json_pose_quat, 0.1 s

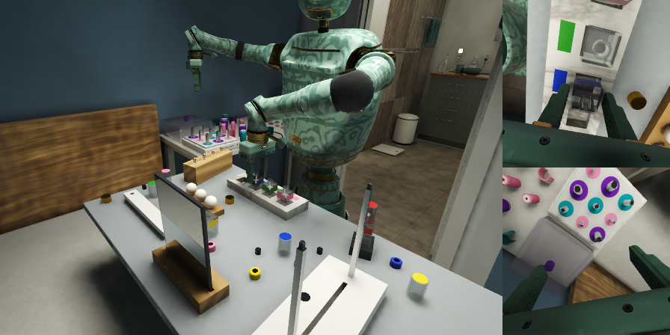R 377 -465 1055, -1 0 -100, 42 91 0, 110. L 413 141 866, 1 0 -100, 98 21 1, 45. Base. Camera 854 868 1275, -46 -79 -41, -87 49 2
{"right": {"position": [0.377, -0.465, 1.055], "rotation": [0.005, -0.215, -0.976, -0.001], "gripper": 0.110}, "left": {"position": [0.413, 0.141, 0.866], "rotation": [0.002, 0.628, 0.778, 0.002], "gripper": 0.045}, "base": [0.000, 0.000, 0.000]}

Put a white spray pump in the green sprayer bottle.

{"right": {"position": [0.377, -0.465, 1.056]}, "left": {"position": [0.413, 0.140, 0.901], "rotation": [0.001, 0.631, 0.776, 0.002]}}
